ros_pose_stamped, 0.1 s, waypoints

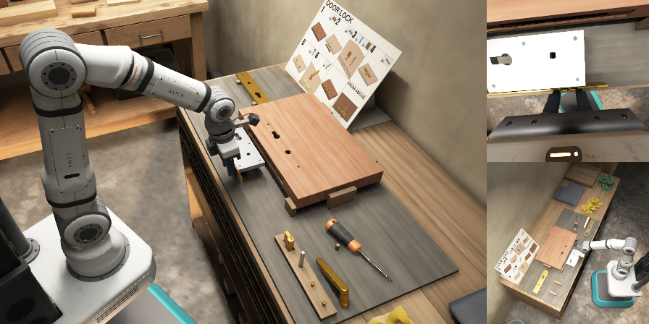R 436 -119 70, 11 -4 -99, -41 -91 -1, 28. Camera -129 -703 886, 52 49 -70, 68 -73 0
pose: {position: {x: 0.4364, y: -0.1194, z: 0.0698}, orientation: {x: 0.976, y: -0.211, z: 0.058, w: 0.007}}
gripper: {position: 0.0278}

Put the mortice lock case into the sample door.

pose: {position: {x: 0.4317, y: -0.1493, z: 0.0635}, orientation: {x: 0.974, y: -0.213, z: 0.077, w: 0.016}}
gripper: {position: 0.0000}
